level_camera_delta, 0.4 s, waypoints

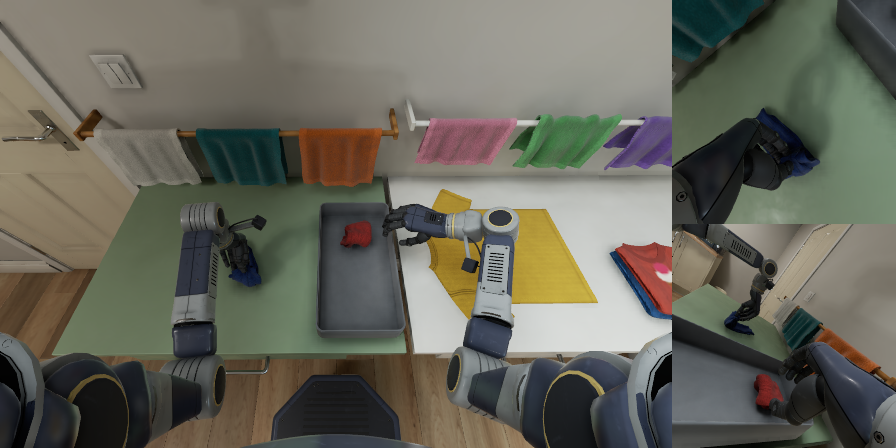R 154 606 381, -44 88 17, -82 -47 33, 37, tips 15 21 124, 21 73 125, 4 73 125, -13 73 122, -28 76 109. L -253 689 333, 8 88 -46, 15 -47 -87, 2, tips 16 -41 123, 20 -59 125, 4 -59 125, -13 -53 122, -27 -55 109. Base. Head 0 55. Camera 1558, 0 82 57, 100 0 0

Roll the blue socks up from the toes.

R500500500500500500501t500500500i500499500m500500500r500500500l500499500 L493507515474488494498t502484493i500514495m500506498r500500500l500500500 B500500500
